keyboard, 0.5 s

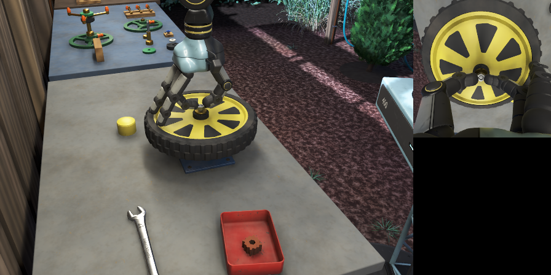R -18 428 799, 0 100 0, -93 0 -36, 10, tips 0 -20 158, 30 105 172, 0 14 160, -30 107 171. Camera 563, 0 54 84, 100 0 0

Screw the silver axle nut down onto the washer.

> d1 w2 e51 x10 index 0 -5 3
